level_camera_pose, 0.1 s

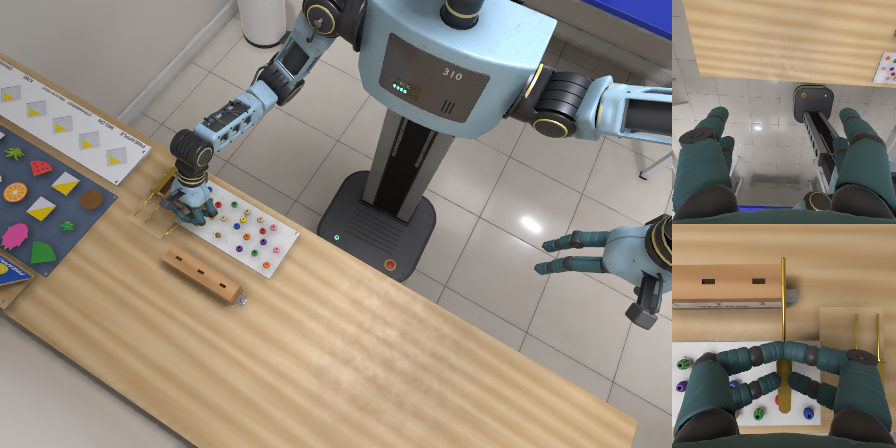R -303 1002 409, -21 91 -35, -86 -1 51, 0, tips 19 -5 108, 19 5 108, -19 11 110, -19 -11 110. L 387 550 149, 0 100 0, -89 0 46, 112, tips 19 66 131, 19 -66 131, -19 -66 131, -19 66 131. Base. Camera 1078, 6 93 37, 100 -6 0
R424750352479591465414499551000t500500500i500500500m500500500r500500500 L597638287500600500411500546112t500500500i500500500m500500500r500500500 B500500500

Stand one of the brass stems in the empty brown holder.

R435745341470581449414500551000t500504497i500493494m500489493r500511492
